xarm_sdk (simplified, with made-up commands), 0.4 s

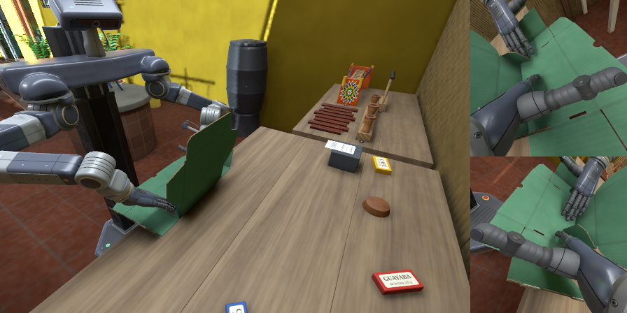R 434 -227 803, -3 -23 -97, 12 97 -23, 96, tips 122 1 31, 29 141 100, 4 153 102, -18 144 99, -38 124 85. L 426 68 784, -2 17 -98, -20 96 17, 96, tips 122 -1 31, 27 -144 96, 4 -158 96, -18 -145 97, -38 -123 85. Base. Camera 924 -470 1334, -45 71 -53, 84 54 1
right.set_servo_cartesian([433.7, -226.6, 802.8, -166.7, 0.2, 172.7])
right.set_gripper_position(850)
right.move_thumb(121.8, 1.1, 31.1)
right.move_index(29.0, 140.6, 99.7)
right.move_middle(4.2, 153.1, 102.0)
right.move_ring(-17.7, 143.6, 98.9)
right.move_little(-37.9, 123.6, 84.5)
left.set_servo_cartesian([425.5, 67.9, 783.9, 169.9, 0.8, -168.3])
left.set_gripper_position(850)
left.move_thumb(121.8, -0.5, 31.3)
left.move_index(26.7, -144.0, 96.2)
left.move_middle(4.2, -158.4, 95.8)
left.move_ring(-17.7, -145.2, 97.5)
left.move_little(-38.3, -123.1, 84.6)
base.move(0.0, 0.0, 0.0)

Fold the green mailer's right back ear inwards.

right.set_servo_cartesian([422.0, -183.6, 800.2, -167.9, 0.0, 160.0])
right.move_thumb(121.7, 1.0, 31.1)
right.move_index(27.0, 143.6, 96.7)
right.move_middle(4.8, 153.3, 101.9)
right.move_ring(-18.3, 147.9, 93.7)
left.set_servo_cartesian([424.3, 73.0, 775.6, 166.0, 0.1, -168.1])
left.move_thumb(121.7, -0.5, 31.4)
left.move_index(26.7, -140.3, 100.3)
left.move_middle(3.1, -144.8, 111.2)
left.move_ring(-17.7, -145.6, 95.6)
left.move_little(-38.4, -123.0, 84.7)
